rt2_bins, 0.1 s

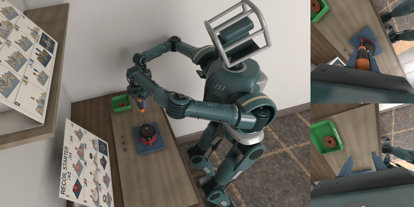R 403 -370 163, 1 0 -100, -100 -1 -1, 55. L 455 -147 230, -2 -3 -100, -69 73 -1, 29. Base. Camera 523 754 1030, -12 -74 -67, -97 24 -10

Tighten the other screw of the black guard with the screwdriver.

0 128 128 128 128 128 128 128 128 128 128 128 128 83 254 128 128 128
